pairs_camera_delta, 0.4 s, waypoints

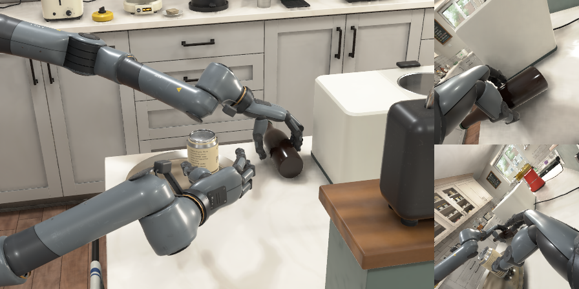R -6 34 1111, -17 -34 93, 98 -14 12, 86, tips 17 -5 123, 28 98 125, 6 98 124, -17 98 121. L 146 10 1392, 23 89 40, -96 27 -5, 65, tips 17 -5 124, 27 -87 124, 6 -88 125, -16 -88 121. Camera 681, -3 -89 -46

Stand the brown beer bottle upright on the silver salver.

R: position x=+0 y=+0 z=+0 thumb thumb_x=+0 thumb_y=+0 thumb_z=+0 index index_x=+0 index_y=+0 index_z=+0 middle middle_x=+0 middle_y=+0 middle_z=+0 ring ring_x=+0 ring_y=+0 ring_z=+0 | L: position x=+1 y=-1 z=+0 rotation rx=+0.0 ry=+0.0 rz=-0.1 grip=-13 thumb thumb_x=+0 thumb_y=-8 thumb_z=+0 index index_x=+0 index_y=+3 index_z=+0 middle middle_x=+0 middle_y=+6 middle_z=+0 ring ring_x=+0 ring_y=+6 ring_z=+0
